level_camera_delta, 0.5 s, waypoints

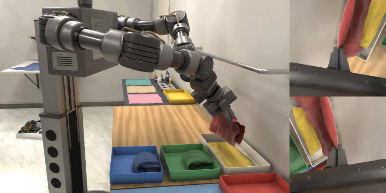R 341 337 875, 64 75 16, 75 -65 9, 4. L 324 337 1011, 66 75 0, -75 65 -9, 3. Base. Camera 537, 0 28 96, 100 -1 0

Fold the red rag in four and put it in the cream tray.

R557520488501500485499 L557520489502501486497 B500500500
